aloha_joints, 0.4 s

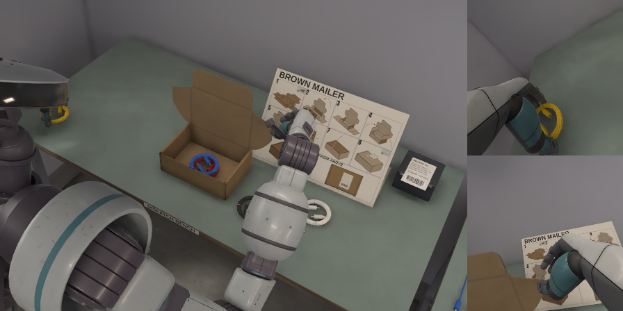R joints 40 17 0 110 37 -66 38, 787 -185 1028, 32 66 -68, 95 -26 19, 25, tips 22 35 153, 30 80 154, 6 81 154. L joints 13 54 6 109 35 -67 33, 603 561 852, 0 0 -100, -94 -33 0, 86, tips 21 -6 153, 30 -111 155, 6 -113 154. Torso joints 502. Base. Camera -244 -621 2053, 60 34 -72, 53 -85 3
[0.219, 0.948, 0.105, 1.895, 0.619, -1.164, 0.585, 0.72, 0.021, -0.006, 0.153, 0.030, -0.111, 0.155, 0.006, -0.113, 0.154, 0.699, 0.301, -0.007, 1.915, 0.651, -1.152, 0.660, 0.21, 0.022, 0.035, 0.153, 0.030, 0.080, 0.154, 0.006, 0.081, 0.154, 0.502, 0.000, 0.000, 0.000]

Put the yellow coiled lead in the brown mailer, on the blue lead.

[0.238, 0.998, 0.151, 1.948, 0.684, -1.247, 0.595, 0.60, 0.022, -0.027, 0.152, 0.029, -0.097, 0.155, 0.006, -0.105, 0.153, 0.699, 0.301, -0.007, 1.915, 0.650, -1.152, 0.660, 0.21, 0.021, 0.035, 0.153, 0.030, 0.081, 0.155, 0.006, 0.081, 0.154, 0.502, 0.000, 0.000, 0.000]
